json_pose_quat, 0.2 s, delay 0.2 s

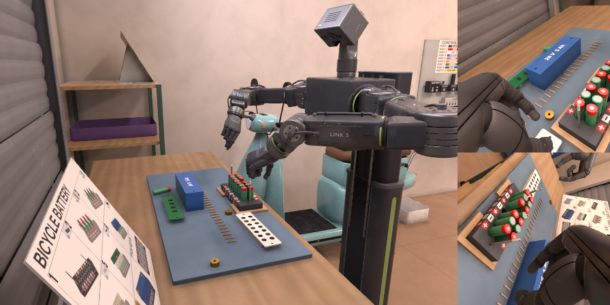R 429 -165 162, 42 -8 -91, 18 98 -1, 12, tips 12 22 104, 13 57 106, 6 36 62, -8 34 55, -18 33 50. L 441 170 154, -20 -39 -90, -89 46 0, 13, tips 13 -21 104, 13 -57 106, 5 -36 62, -8 -34 55, -18 -33 50. Base. Camera 791 997 461, -29 -92 -26, -95 30 -1
{"right": {"position": [0.429, -0.165, 0.162], "rotation": [0.216, 0.086, 0.972, -0.023], "gripper": 0.012, "thumb": [0.012, 0.022, 0.104], "index": [0.013, 0.057, 0.106], "middle": [0.006, 0.036, 0.062], "ring": [-0.008, 0.034, 0.055], "little": [-0.018, 0.033, 0.050]}, "left": {"position": [0.441, 0.170, 0.154], "rotation": [0.195, 0.508, -0.831, 0.117], "gripper": 0.013, "thumb": [0.013, -0.021, 0.104], "index": [0.013, -0.057, 0.106], "middle": [0.005, -0.036, 0.062], "ring": [-0.008, -0.034, 0.055], "little": [-0.018, -0.033, 0.050]}, "base": [0.000, 0.000, 0.000]}

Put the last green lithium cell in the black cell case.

{"right": {"position": [0.464, -0.163, 0.166], "rotation": [0.155, 0.291, 0.943, -0.049], "gripper": 0.014, "thumb": [0.012, 0.021, 0.104], "index": [0.012, 0.058, 0.106], "middle": [0.006, 0.036, 0.061], "ring": [-0.009, 0.034, 0.055]}, "left": {"position": [0.441, 0.169, 0.154]}}
